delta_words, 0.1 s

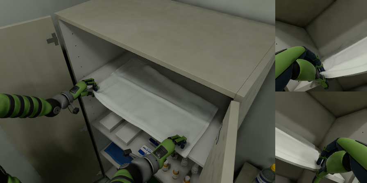R 131 701 412, 52 76 39, 61 -65 45, 34, tips 15 18 147, 23 67 144, 7 67 144. L -248 700 747, 32 76 57, -38 65 -66, 19, tips 16 -30 148, 22 -63 142, 6 -66 143. Camera 1924, -2 68 73, 100 3 0

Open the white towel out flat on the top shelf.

R right 1 up 3 tipaway 1 tipright 1 close 10t500504500i500494499m500494499 L left 1 up 2 away 1 tipaway 1 tipright 1 close 13t500492499i500508498m500506499
